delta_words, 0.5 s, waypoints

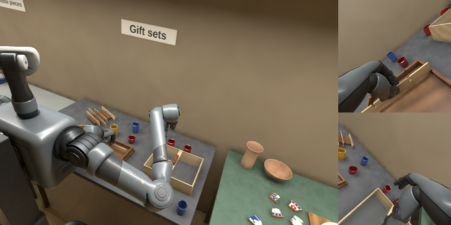R 66 647 828, -1 100 -1, 20 1 98, 96, tips 17 -13 122, 29 106 123, 6 107 125, -13 41 67. L -267 839 907, 5 99 14, -40 15 -90, 0, tips 16 -40 123, 24 -54 125, 6 -54 124, -14 -43 56. Base. Camera 1737, 6 53 85, 99 -12 0

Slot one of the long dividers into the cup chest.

R right 0 tipaway 0t500500500i500500500m500500500r500500501 L down 8t506466481i498520491m500516491r500500500 B500500500
